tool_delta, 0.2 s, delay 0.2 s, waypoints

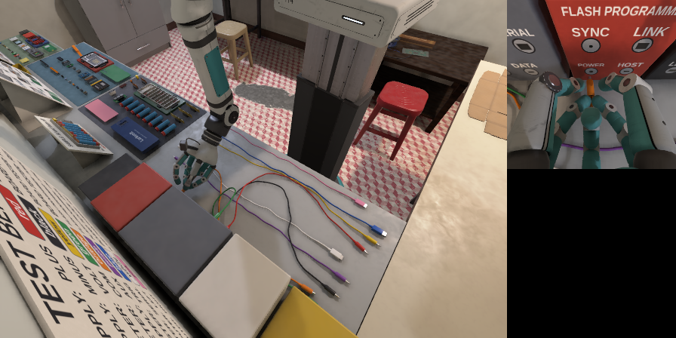R -228 624 412, -50 61 -62, -14 64 75, 23, tips 0 -29 146, 28 -9 147, 5 6 146, 12 -17 93, -8 -3 146. Base. Camera 669, -2 80 60, 100 3 0

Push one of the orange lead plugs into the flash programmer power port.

R506498500500500500499t500500500i500500500m498499499r500500500l502501499 B500499500
